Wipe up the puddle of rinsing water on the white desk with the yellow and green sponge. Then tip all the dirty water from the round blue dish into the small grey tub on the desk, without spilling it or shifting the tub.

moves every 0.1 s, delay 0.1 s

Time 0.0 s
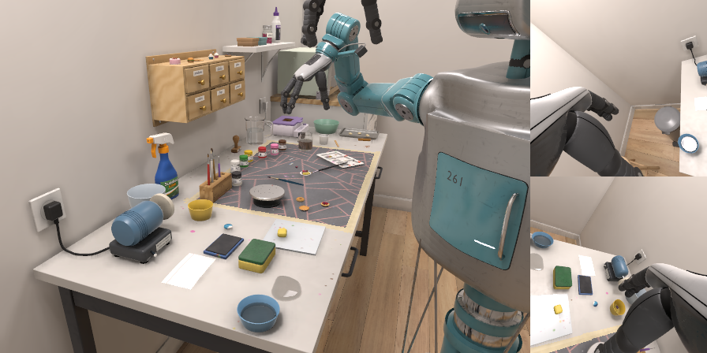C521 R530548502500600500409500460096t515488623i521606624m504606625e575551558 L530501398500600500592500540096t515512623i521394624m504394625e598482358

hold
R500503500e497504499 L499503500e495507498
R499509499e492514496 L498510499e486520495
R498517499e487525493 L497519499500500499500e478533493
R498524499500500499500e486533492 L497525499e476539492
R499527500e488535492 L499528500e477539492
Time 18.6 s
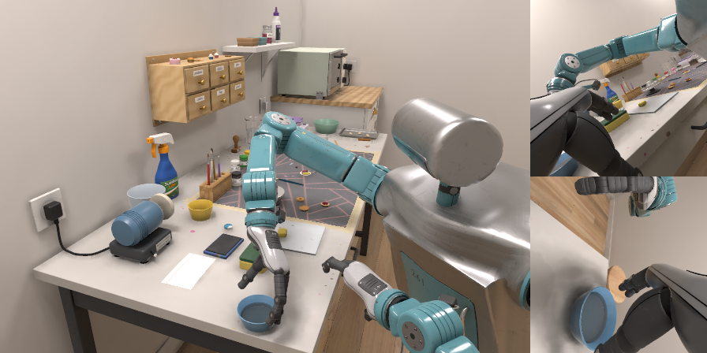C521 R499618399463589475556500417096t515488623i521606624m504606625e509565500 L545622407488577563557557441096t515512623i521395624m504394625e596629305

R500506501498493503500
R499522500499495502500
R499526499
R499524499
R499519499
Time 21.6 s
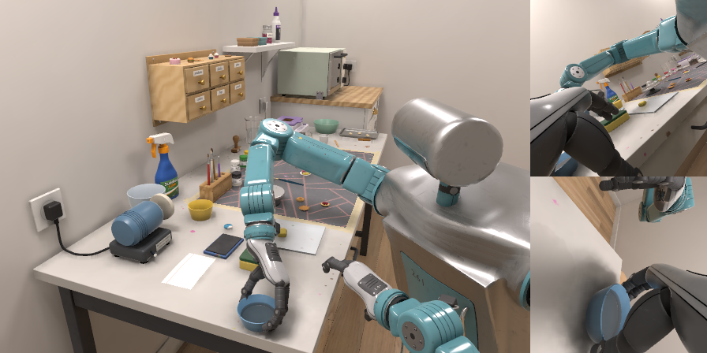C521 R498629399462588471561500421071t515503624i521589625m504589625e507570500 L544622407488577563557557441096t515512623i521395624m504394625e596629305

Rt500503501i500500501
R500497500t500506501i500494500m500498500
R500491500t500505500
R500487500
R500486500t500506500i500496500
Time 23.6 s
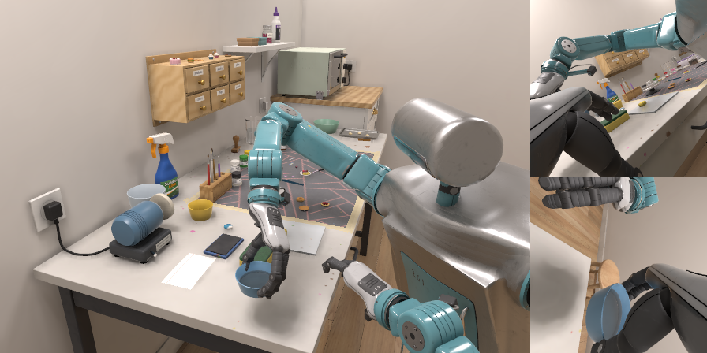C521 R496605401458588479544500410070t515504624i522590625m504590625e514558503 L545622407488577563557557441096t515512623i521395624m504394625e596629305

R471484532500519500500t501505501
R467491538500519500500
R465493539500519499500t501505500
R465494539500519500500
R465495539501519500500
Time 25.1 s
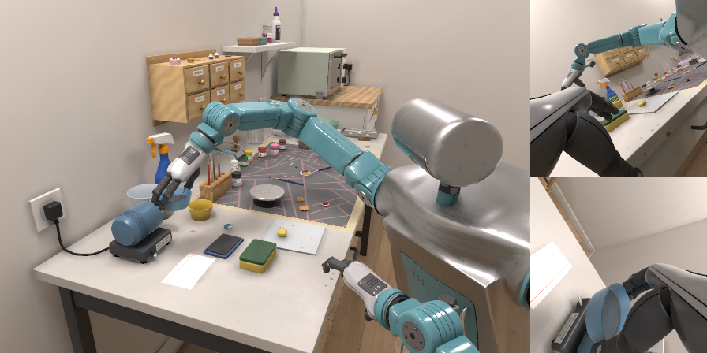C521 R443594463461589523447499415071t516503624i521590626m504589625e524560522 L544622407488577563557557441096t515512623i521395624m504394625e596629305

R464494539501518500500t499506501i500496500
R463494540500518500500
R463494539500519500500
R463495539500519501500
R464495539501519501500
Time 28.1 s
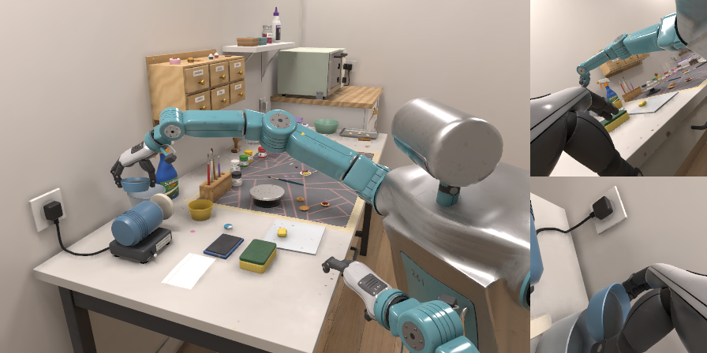C521 R409603501486595526401489489071t515503624i521590625m504589625e510565504 L544622407488577563557557441096t515512623i521395624m504394625e596629305

R499498503489508506500
R499498503489508506500
R499498504489508506500
R500498504489508506500
R500498504490508507500
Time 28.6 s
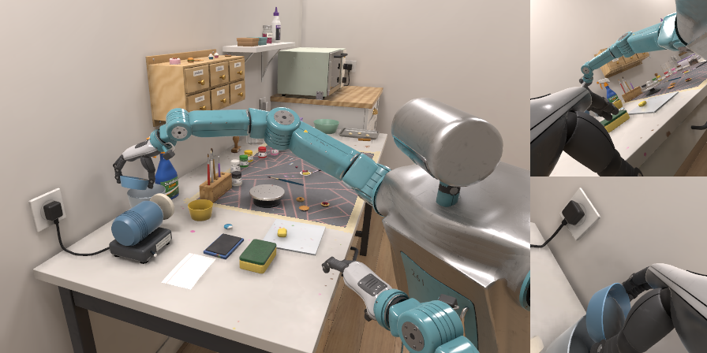C521 R409602502478597510403478507071t515503624i521590625m504589625e514565510 L544622407488577563557557441096t515512623i521395624m504394625e596629305

R500498503490508507500
R500498503490508507500
R501498504491507507500
R501499504491507508500
R501499504491508508500
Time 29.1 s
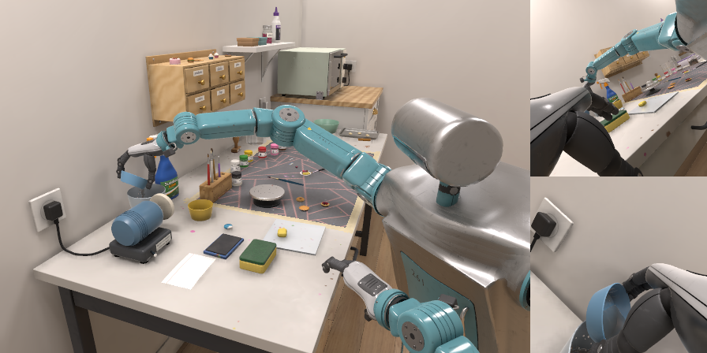C521 R408601504466594497409467524071t515503624i521590625m504589625e518565517 L545622407488577563557557441096t515512623i521395624m504394625e596629305

R501500504491508508500
R502500504491508508500e507505513
R503500504491508509500
R503500504492509509500
R502500503492508509500
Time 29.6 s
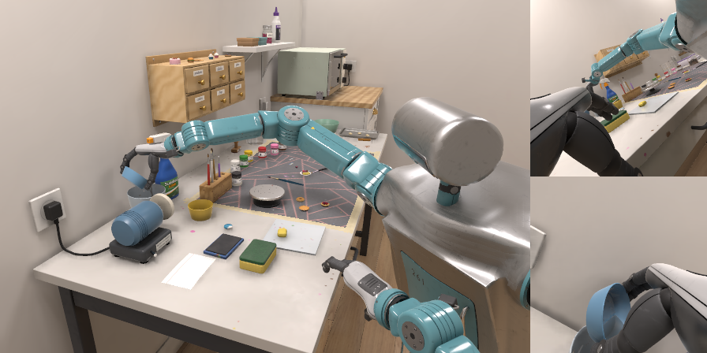C521 R409600506451586490419459543071t515503624i521590625m504589625e522567523 L545622407488577563557557441096t515512623i521395624m504394625e597629305

R502501503492508510500
R503501504492508510500
R504501503492509511500
R504502503492510512500
R504502503492510514500
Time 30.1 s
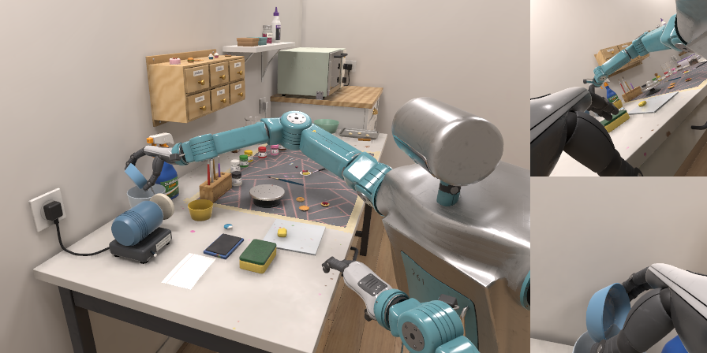C521 R410600507433574487436452560071t515503624i521590625m504589625e524572528 L545622407488577563557557441096t515512623i521395624m504394625e597629305

R504500503492510514500
R504497502492511515500
R504495502493511515500
R504494501494511515500
R505494501494510515500
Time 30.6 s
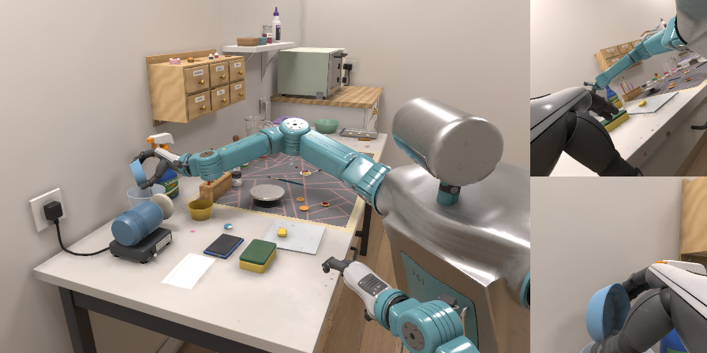C521 R411598509415552494463448577071t515503624i521590625m504589625e523577529 L544622407488577563557557441096t515512623i521395624m504394625e597629305

R505494500495509514500
R504495500496508513500
R503497500497507510500
R502498500498505507500
hold
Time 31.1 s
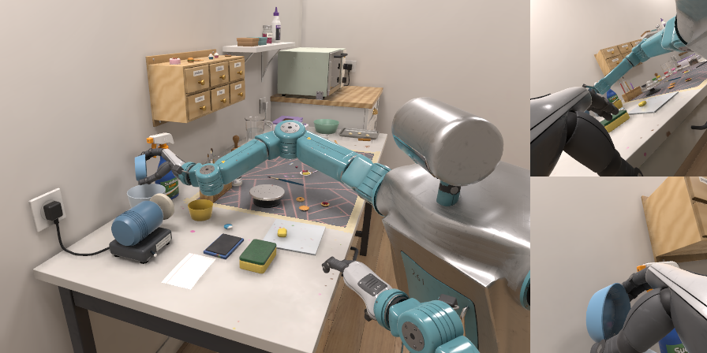C521 R413595509406533503484447584071t515503624i521590625m504589625e520578526 L544622407488577563557557441096t515512623i521395624m504394625e597629305

R500499500500501501500
hold
R500500500
hold
hold
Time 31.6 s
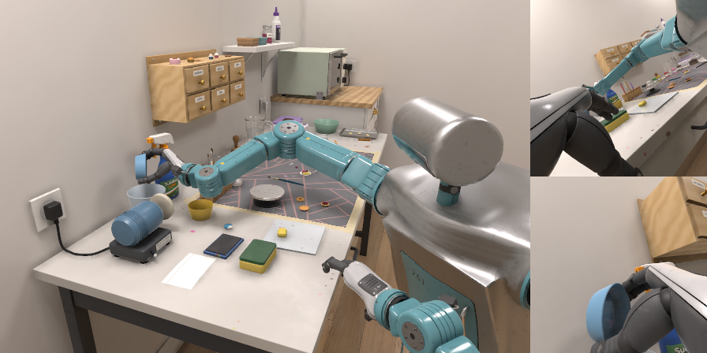C521 R413595509405532504485447584071t515503624i521590625m504589625e520578526 L544622407488577563557557441096t515512623i521395624m504394625e597629305

R499501500501498497500
R498503501502495493500
R497504501503493489500
R496506500504491486500
R495506499505490485500
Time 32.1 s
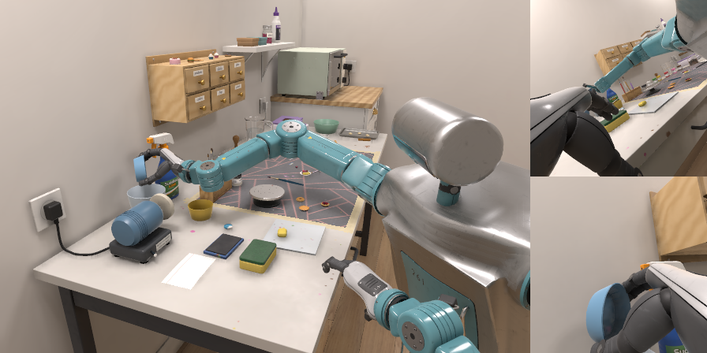C521 R412597509411545497470447580071t515503624i521590625m504589625e522577528 L544622407488577563557557441096t515512623i521395624m504394625e597629305

R495506499506489485500
R495506498506489485500
R496505498507489485500
R496502498507490486500
R496499497508490486500
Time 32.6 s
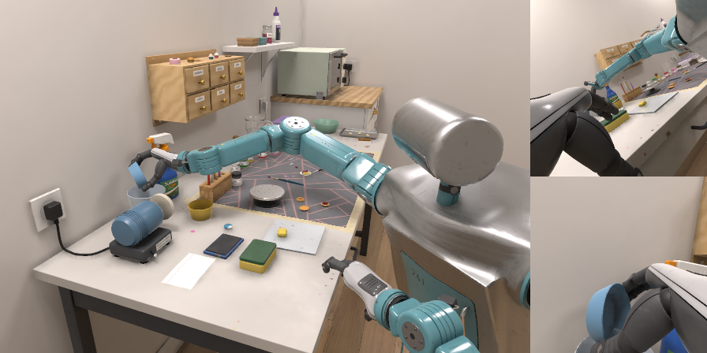C521 R410601508428568488443451565071t515503624i521590625m504589625e524575529 L544622407488577563557557441096t515512623i521395624m504394625e597629305

R496498497509489486500
R496498497509489486500
R496499496509490487500
R496497495510490488500
R498493495511488489500
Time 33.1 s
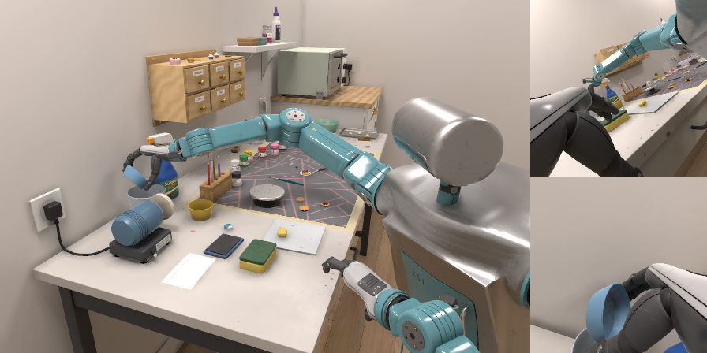C521 R409600506448585489421458545071t515503624i521590625m504589625e522567524 L544622407488577563557557441096t515512623i521395624m504394625e597629305

R501488495510486491500
R502484494510486492500
R502483493510486492500
R502483493511485492500
R502484494510486492500
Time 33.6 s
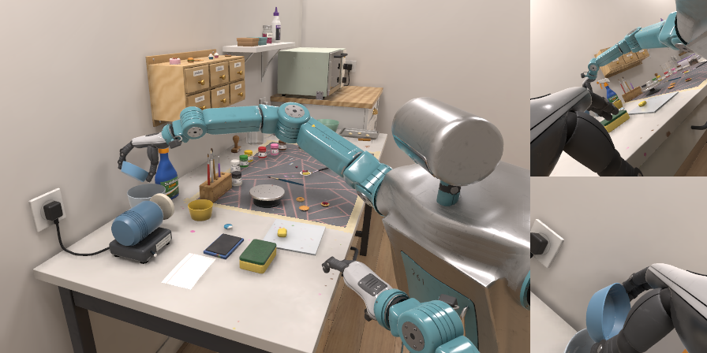C521 R410593503464593494408466517071t515503624i521590625m504589625e520563519 L544622407488577563557557441096t515512623i521395624m504394625e597629305

R501487495508488494500
R501491496506491496500
R501496498
R501499499501499499500
R500500500
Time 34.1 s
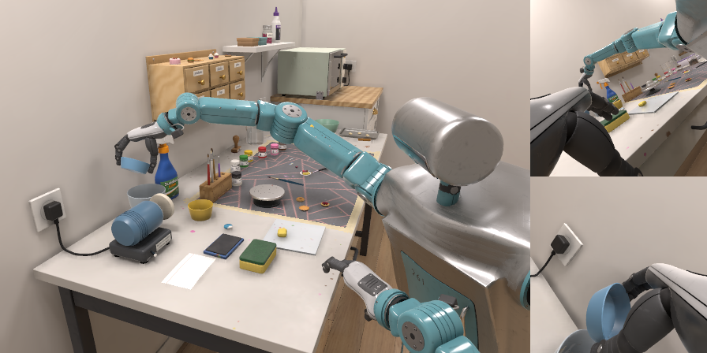C521 R411589501471596498404471502071t515503624i521590625m504589625e518562515 L545622407488577563557557441096t515512623i521395624m504394625e597629305

hold
hold
R506501493501496501500
R513502485503492501500
R521503477504487502500
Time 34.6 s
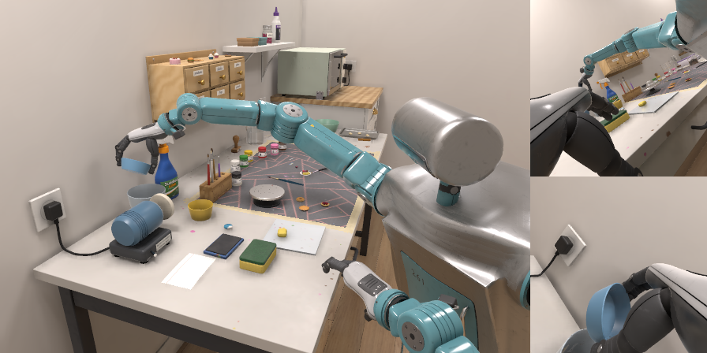C521 R413589498471596499404471496071t515503624i521590625m504589625e520562517 L544622407488577563557557441096t515512623i521395624m504394625e597629305

R526504471505484503500
R529505468505482503500
R530504466505482503500
R530504466505482503500
R530505467505482503500
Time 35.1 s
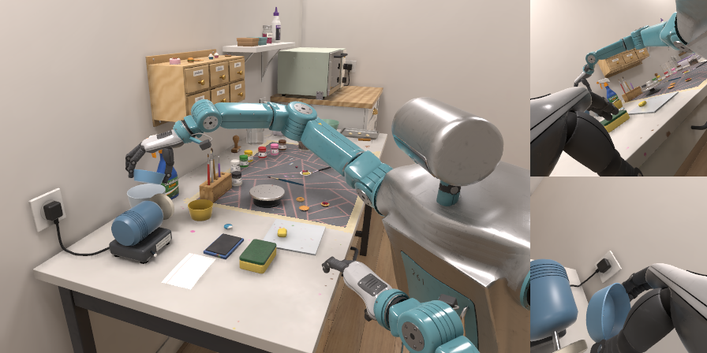C521 R427591482465594498412467465071t515503624i521590625m504589625e527564527 L544622407488577563557557441096t515512623i521395624m504394625e597629305

R530505467506482502500
R529505467506482502500
R529505467505481503500
R529505468505481503500
R529504468505482503500
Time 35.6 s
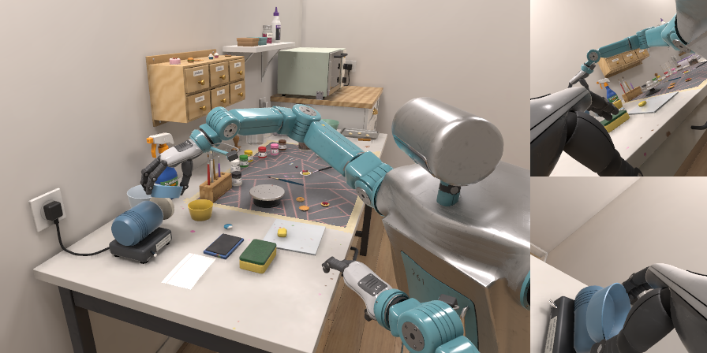C521 R442594465461592496431468435071t515503624i521590625m504589625e530567531 L544622407488577563557557441096t515512623i521395624m504394625e597629305

R530504467505482502500
R530505467505482502500
R529505467506482503500
R529505467506482503500
R529505467505482503500
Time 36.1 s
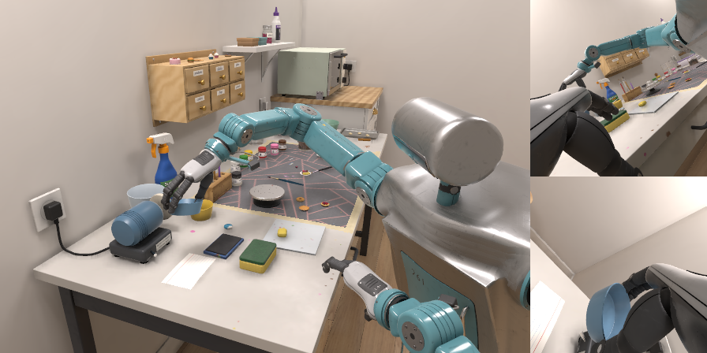C521 R457596447458590493457473414071t515503624i521590625m504589625e529565530 L545622407488577563557557441096t515512623i521395624m504394625e597629305

R529505467505482503500
R529505467505482503500
R529504467505482502500
R529504467505482502500
R529504467506481503500
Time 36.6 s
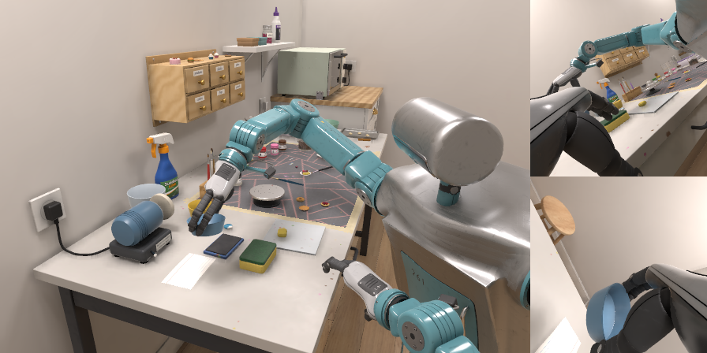C521 R472598430457589487488480403071t515503624i521590625m504589625e526560524 L544622407488577563557557441096t515512623i521395624m504394625e597629305

R529505468506481503500
R529505468505482503500
R529505467505482503500
R528507468505482503500
R526510470505482503500
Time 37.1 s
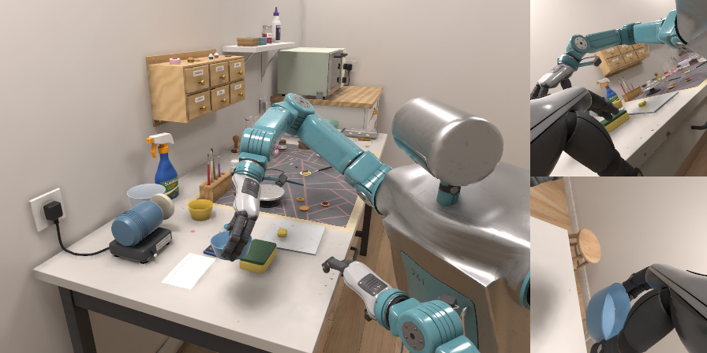C521 R487601413456588482521491403071t515503624i521590625m504589625e521555513 L545622407488577563557557441096t515512623i521395624m504394625e597629305

R524516473504482503500
R521521475504481502500
R517530479503481502500
R513537484502482502500
R508542491501485501500
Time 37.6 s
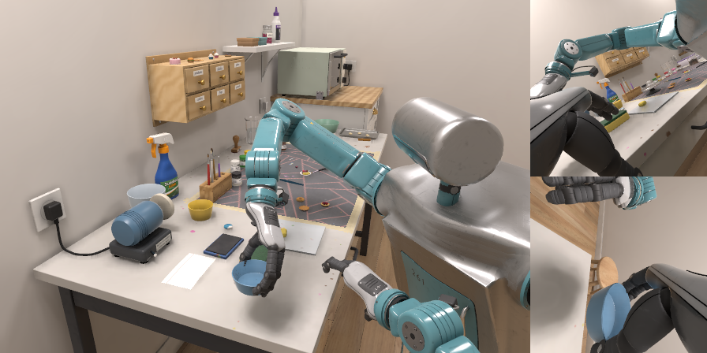C521 R497614400459588474552499415071t515503624i521590625m504589625e512560502 L544622407488577563557557441096t515512623i521395624m504394625e597629305

R503541496501488500500
R501533499500493500500
R500522500
R500510500
R500504500
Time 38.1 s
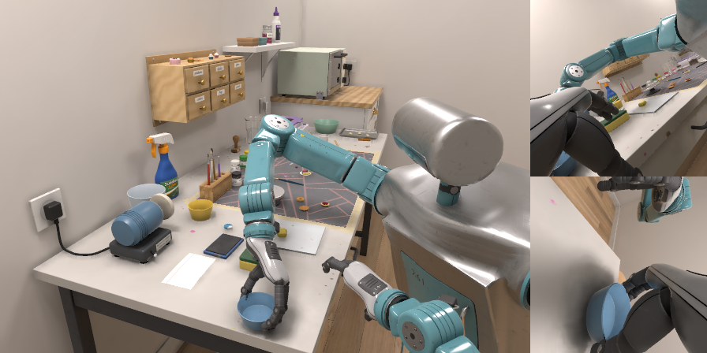C521 R498629399462588470561500421071t515503624i521590625m504589625e508568499 L545622407488577563557557441096t515512623i521395624m504394625e597629305

Rt499506500i499496500m501499499
hold
hold
Rt500503500i500498500m500499500
Rt501500500i501500500m500500501
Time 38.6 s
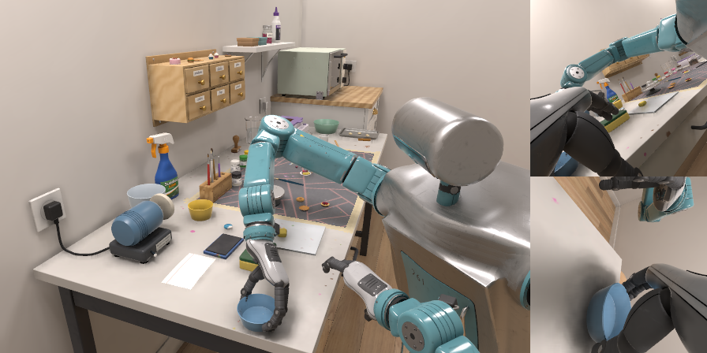C521 R498629399462588470561500421071t514504624i521590625m505590625e508568499 L544622407488577563557557441096t515512623i521395624m504394625e597629305

Rt501499500i500501500m500501500
Rt501498500i500502500m500502500
Rt500497500i500502500m500503500
Rt500497500i500503500m500503500
Rt500492500i500507500m500508500
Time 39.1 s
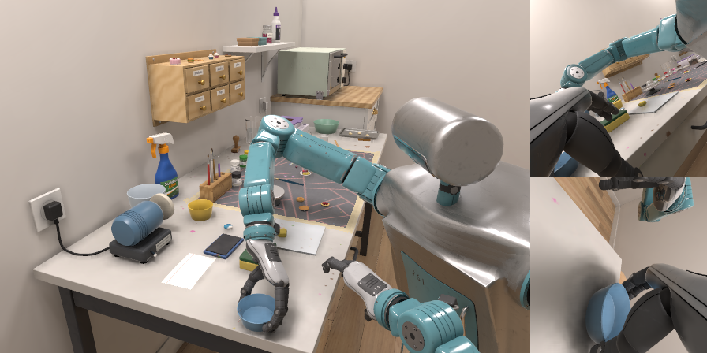C521 R498629399462588470561500421077t515500624i521593625m504593625e508568499 L544622407488577563557557441096t515512623i521395624m504394625e597629305

Rt500490500i500508501m500512500
Rt500491499
Ri500504499
Rt500499500
Ri500503499
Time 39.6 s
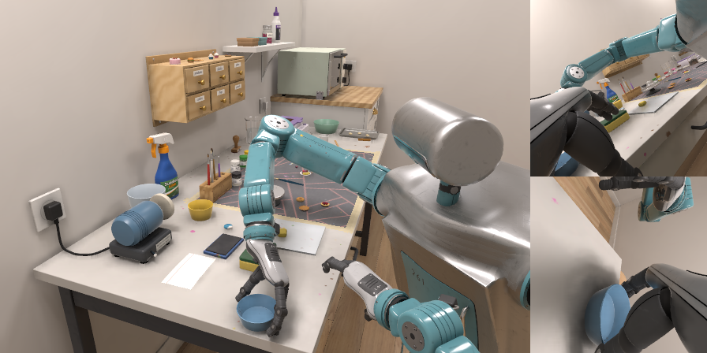C521 R498629399462588470561500421096t515490623i521600626m504604625e508568499 L544622407488577563557557441096t515512623i521395624m504394625e597629305

R500495500
R500485500
R501471501
R504459503
R505451505
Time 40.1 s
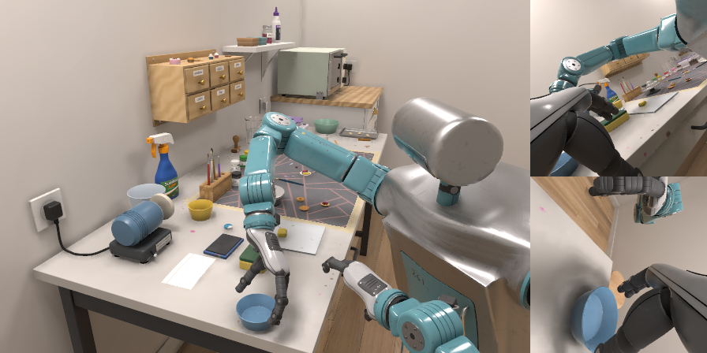C521 R499618400462588470561500421096t515490624i521602625m504605625e510564501 L544622407488577563557557441096t515512623i521395624m504394625e597629305

R506448505
R506454504
R505466503
R502479502
R501491501
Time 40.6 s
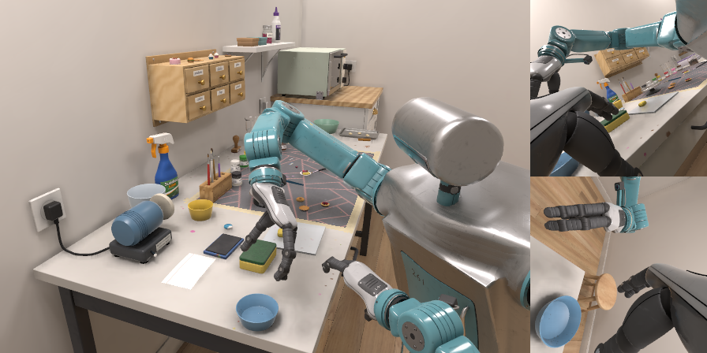C521 R501598402462588470561500421096t515490624i521602625m504605625e514558503 L545622407488577563557557441096t515512623i521395624m504394625e597629305

hold
hold
hold
hold
hold
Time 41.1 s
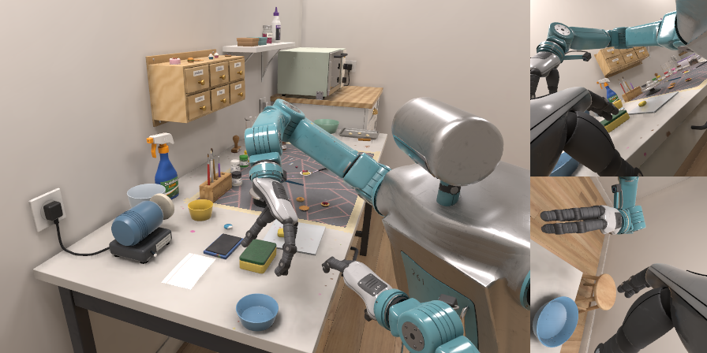C521 R501597402462588470561500421096t515490624i521602625m504605625e514558503 L545622407488577563557557441096t515512623i521395624m504394625e597629305

hold
hold
hold
hold
hold
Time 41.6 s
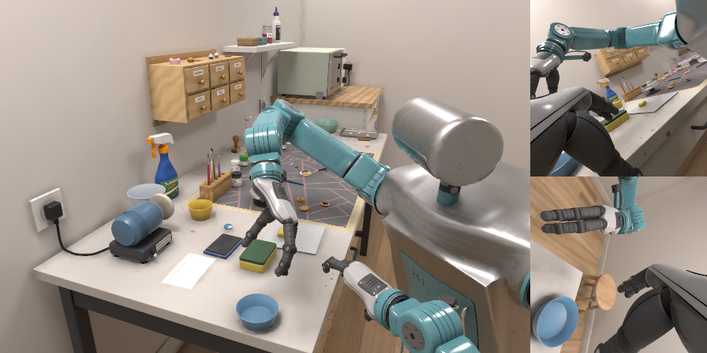C521 R501597402462588470561500421096t515490624i521602625m504605625e514558503 L544622407488577563557557441096t515512623i521395624m504394625e597629305

hold
hold
hold
hold
hold
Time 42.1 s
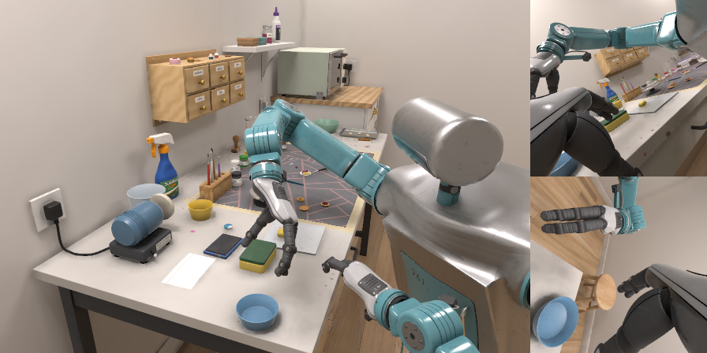C521 R501597402462588470561500421096t515490624i521602625m504605625e514558503 L545622407488577563557557441096t515512623i521395624m504394625e597629305

done
